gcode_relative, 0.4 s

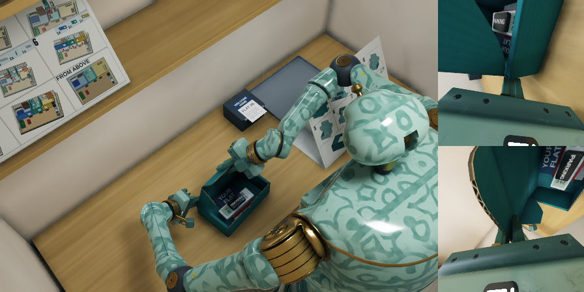R 414 141 224, 47 59 -65, -74 -15 -66, 8. L 455 215 50, 7 -82 -57, -6 57 -82, 0. Base. Camera -163 523 1365, 47 -31 -83, -60 -80 -5

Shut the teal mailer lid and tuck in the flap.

T1 G91 G1 X-4.8 Y0.4 Z-8.6 A4.2 B-19.9 C-1.0 S8.6
